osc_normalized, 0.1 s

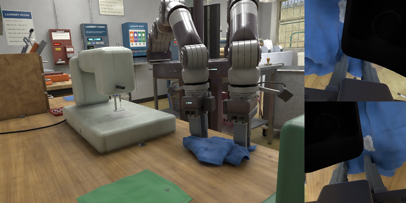R 556 41 794, 2 6 -100, 94 -35 0, 34. L 596 150 793, 1 1 -100, -94 35 0, 30. Camera 1152 81 1029, -94 -28 -21, -27 96 -6

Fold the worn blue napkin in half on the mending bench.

[0.000, 0.000, 0.000, 0.000, 0.000, 0.000, 0.28, 0.000, 0.000, -0.003, 0.000, 0.000, 0.000, 0.37]
